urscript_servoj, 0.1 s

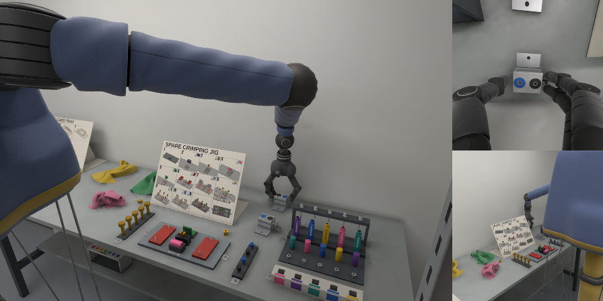R joints 75 46 -104 66 -63 0 28, 847 -516 855, 0 0 -100, 12 99 0, 66, tips 0 -45 176, 15 43 178, -15 43 178. Torso joints 917. Base. Camera -276 -783 1543, 83 40 -38, 42 -91 -3
servoj([1.3174, 0.7997, -1.8150, 1.1460, -1.1052, 0.0026, 0.4899])
rq_move(145)
set_thumb([0.000, -0.045, 0.176])
set_index([0.015, 0.043, 0.178])
set_middle([-0.015, 0.043, 0.178])
set_torso([0.917])
set_base([0.000, 0.000, 0.0000])

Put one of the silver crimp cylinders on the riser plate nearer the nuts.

servoj([1.3166, 0.8005, -1.8145, 1.1474, -1.1041, 0.0011, 0.4907])
rq_move(152)
set_thumb([0.000, -0.041, 0.176])
set_index([0.015, 0.039, 0.178])
set_middle([-0.015, 0.039, 0.178])
set_base([0.000, 0.000, 0.0002])
